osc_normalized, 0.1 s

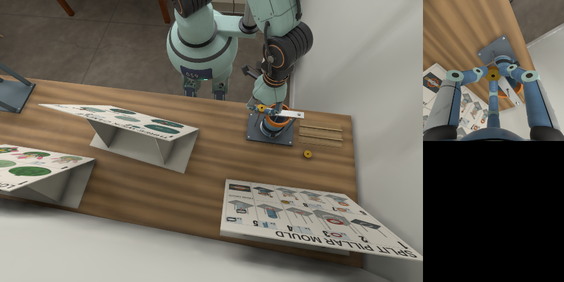R 295 287 164, 1 -1 -100, -46 89 -1, 20, tips 0 -20 145, 17 9 145, -14 8 144. Base. Camera 628 203 731, -32 -11 -94, -16 99 -6

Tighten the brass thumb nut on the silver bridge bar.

[0.002, 0.001, -0.001, -0.001, -0.001, -0.324, 0.92, 0.000, 0.000, 0.000, 0.000, 0.000, 0.000, 0.000, 0.000, 0.000, 0.000, 0.000, 0.000]
